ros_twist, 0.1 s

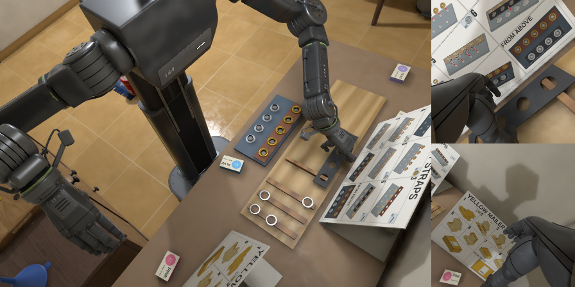R 330 -411 1195, 0 0 -100, 100 0 0, 81, tips 13 -10 103, 18 89 104, 3 90 105, -11 90 102, -24 88 86. L 528 170 825, 0 0 -100, -100 -8 0, 36, tips 13 -6 93, 13 -72 94, 6 -37 62, -8 -34 55, -18 -33 50. Base. Camera 653 -321 1690, -46 28 -84, 72 67 -17

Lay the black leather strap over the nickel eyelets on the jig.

right_twist: {linear: {x: 0.000, y: 0.000, z: 0.000}, angular: {x: 0.00, y: 0.00, z: 0.00}}
right_gripper: {position: 0.081}
right_thumb: {thumb_x: 0.000, thumb_y: 0.000, thumb_z: 0.000}
right_index: {index_x: 0.000, index_y: 0.000, index_z: 0.000}
right_middle: {middle_x: 0.000, middle_y: 0.000, middle_z: 0.000}
right_ring: {ring_x: 0.000, ring_y: 0.000, ring_z: 0.000}
right_little: {little_x: 0.000, little_y: 0.000, little_z: 0.000}
left_twist: {linear: {x: -0.004, y: -0.001, z: -0.075}, angular: {x: 0.00, y: 0.00, z: 0.00}}
left_gripper: {position: 0.036}
left_thumb: {thumb_x: 0.000, thumb_y: 0.000, thumb_z: 0.000}
left_index: {index_x: 0.000, index_y: 0.000, index_z: 0.000}
left_middle: {middle_x: 0.000, middle_y: 0.000, middle_z: 0.000}
left_ring: {ring_x: 0.000, ring_y: 0.000, ring_z: 0.000}
left_little: {little_x: 0.000, little_y: 0.000, little_z: 0.000}
cmd_vel: {linear: {x: 0.000, y: 0.000}, angular: {z: 0.00}}
